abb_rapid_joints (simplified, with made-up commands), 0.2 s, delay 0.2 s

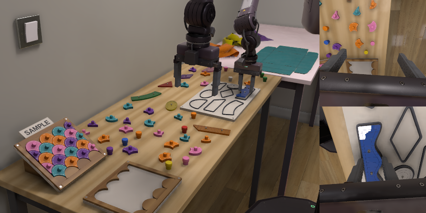R joints 77 41 -121 116 -58 -25 -92, 307 -154 36, 0 0 -100, 96 -29 0, 38. L joints 129 63 -142 97 -71 14 -172, 463 409 235, 0 -1 -100, -93 36 0, 110. Torso joints 842. Base. Camera 354 1403 609, 19 -89 -40, -98 -22 1
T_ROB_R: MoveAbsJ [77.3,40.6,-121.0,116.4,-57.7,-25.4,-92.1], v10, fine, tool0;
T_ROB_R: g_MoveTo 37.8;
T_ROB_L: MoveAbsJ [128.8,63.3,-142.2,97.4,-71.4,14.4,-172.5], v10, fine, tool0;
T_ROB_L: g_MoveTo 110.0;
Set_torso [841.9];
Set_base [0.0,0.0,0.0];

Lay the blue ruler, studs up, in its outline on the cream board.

T_ROB_R: MoveAbsJ [76.2,40.6,-121.6,115.2,-55.7,-26.0,-94.2], v30, fine, tool0;
T_ROB_R: g_MoveTo 48.8;
